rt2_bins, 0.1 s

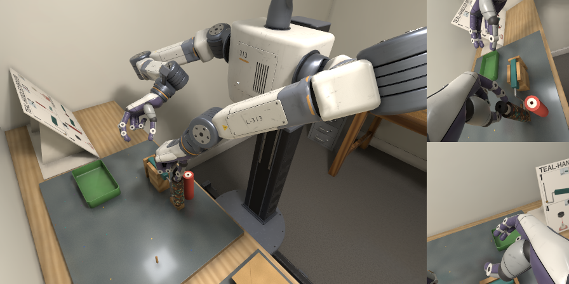R 499 -92 215, 41 58 -71, 82 -58 0, 52, tips 15 13 124, 23 80 125, 6 80 125, -10 40 66, -21 39 60. L 471 61 171, 1 0 -100, -43 90 -1, 0, tips 2 -35 124, 29 -57 125, 7 -44 70, -10 -41 62, -22 -41 57. Base. Camera 705 472 647, -52 -59 -62, -77 64 4

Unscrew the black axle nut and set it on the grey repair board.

0 128 128 128 128 128 128 117 128 128 128 128 128 128 128 128 128 128 128 128 128 128 128 128 128 128 128 128 128 255 130 130 129 129 126 129 128 128 128 128 128 128 128 128 128 128 128 128
